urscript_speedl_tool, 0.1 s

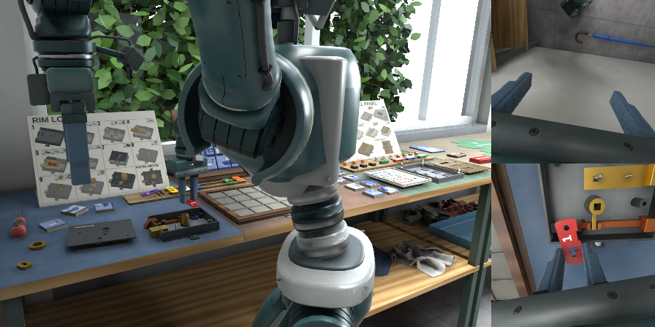R -160 391 1111, 0 100 0, -75 0 -66, 25. L -217 133 507, 1 100 0, 43 0 -90, 110. Base. Camera 452, 0 25 97, 100 -2 0

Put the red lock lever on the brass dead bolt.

speedl(in_tool([0.049, 0.073, -0.002, 0.01, 0.01, -1.14]), a=5) # right
rq_move(254) # right
speedl(in_tool([0.000, 0.000, 0.000, 0.00, 0.00, 0.00]), a=5) # left
rq_move(0) # left
set_base([0.000, 0.000, 0.00])
